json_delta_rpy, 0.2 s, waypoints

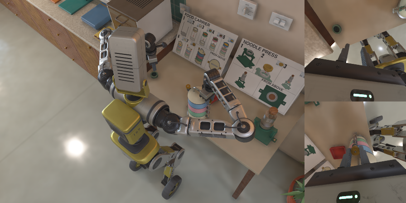R 325 -238 223, 0 0 -100, -99 16 0, 24. L 330 160 236, 0 0 -100, -63 -78 0, 36. Base. Camera -308 -586 1341, 33 44 -83, 65 -75 -14

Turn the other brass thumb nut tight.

{"right": {"position": {"x": 0.3, "y": 0.3, "z": 0.3}, "rotation": {"roll": 0.0, "pitch": 0.0, "yaw": -30.2}, "grip": 0.00}, "left": {"position": {"x": 0.1, "y": 0.0, "z": 0.0}}}
